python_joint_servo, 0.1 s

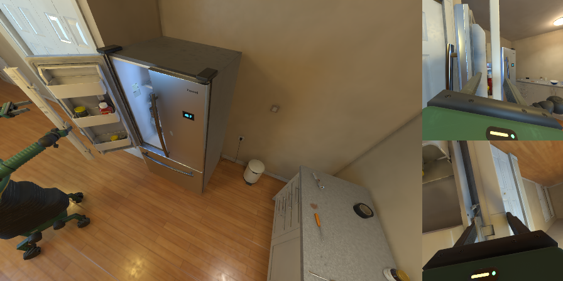R joints 35 64 83 57 -5 55 -64, 693 -12 1234, 32 89 -33, -94 34 0, 72. L joints 73 40 116 109 33 -28 94, 605 46 1458, 91 -38 18, -33 -91 -25, 59. Torso joints 630. Base. Camera 1015 -1462 2131, 49 49 -72, 76 -64 8
right.servo_j([0.608, 1.119, 1.447, 0.990, -0.092, 0.953, -1.118])
right.gripper.move(0.072)
left.servo_j([1.270, 0.691, 2.024, 1.901, 0.583, -0.481, 1.640])
left.gripper.move(0.059)
torso.move(0.630)
base.move(0.000, 0.000, 0.000)

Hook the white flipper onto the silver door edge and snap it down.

right.servo_j([0.605, 1.130, 1.454, 0.985, -0.088, 0.956, -1.131])
right.gripper.move(0.062)
left.servo_j([1.246, 0.614, 2.038, 1.815, 0.740, -0.503, 1.689])
